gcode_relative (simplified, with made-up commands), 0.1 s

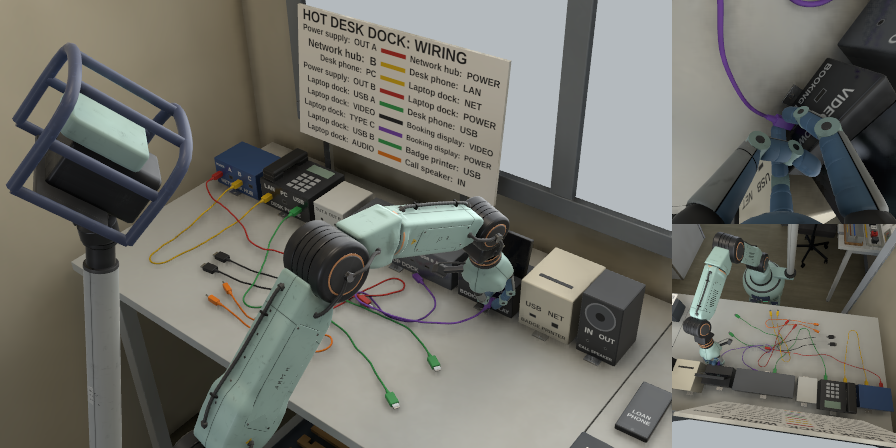R 638 -82 43, 30 7 -95, 95 7 30, 19, tips 0 29 102, 13 -1 148, -10 -2 146. Base. Camera -501 -759 1179, 59 56 -58, 65 -76 -7

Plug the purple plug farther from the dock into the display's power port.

G91 G1 X0.0 Y0.3 Z-0.1 A0.2 B-0.1 C-1.2 S3.5
